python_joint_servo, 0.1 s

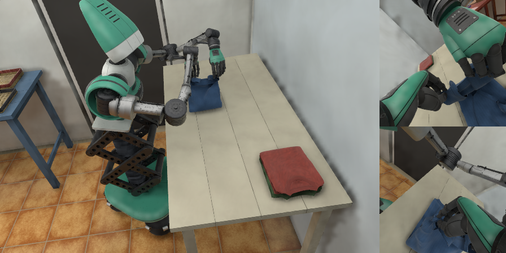R joints 86 10 -64 99 86 -83 -14, 385 139 979, 1 -6 -100, -14 99 -6, 0, tips 17 43 123, 25 57 126, 3 56 126, -12 49 122, -28 51 109. L joints 66 46 -34 95 99 -88 -42, 520 164 978, 1 -12 -99, -15 98 -12, 0, tips 16 -46 121, 21 -58 126, 3 -54 124, -12 -51 122, -28 -53 109. Torso joints 196. Base. Camera 530 -1162 1751, -11 76 -65, 99 5 -11
right.servo_j([1.496, 0.168, -1.113, 1.726, 1.508, -1.443, -0.240])
right.gripper.move(0.000)
right.move_thumb(0.017, 0.043, 0.123)
right.move_index(0.025, 0.057, 0.126)
right.move_middle(0.003, 0.056, 0.126)
right.move_ring(-0.012, 0.049, 0.122)
right.move_little(-0.028, 0.051, 0.109)
left.servo_j([1.152, 0.801, -0.588, 1.660, 1.728, -1.545, -0.731])
left.gripper.move(0.000)
left.move_thumb(0.016, -0.046, 0.121)
left.move_index(0.021, -0.058, 0.126)
left.move_middle(0.003, -0.054, 0.124)
left.move_ring(-0.012, -0.051, 0.122)
left.move_little(-0.028, -0.053, 0.109)
torso.move(0.196)
base.move(0.000, 0.000, 0.000)

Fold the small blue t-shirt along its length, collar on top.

right.servo_j([1.501, 0.104, -1.147, 1.676, 1.474, -1.425, -0.230])
right.move_thumb(0.019, 0.067, 0.110)
right.move_index(0.020, 0.039, 0.118)
right.move_middle(0.004, 0.047, 0.122)
right.move_little(-0.028, 0.052, 0.109)
left.servo_j([1.100, 0.849, -0.553, 1.658, 1.762, -1.542, -0.788])
left.move_thumb(0.018, -0.066, 0.111)
left.move_index(0.020, -0.041, 0.118)
left.move_middle(0.004, -0.049, 0.121)
left.move_little(-0.027, -0.054, 0.109)
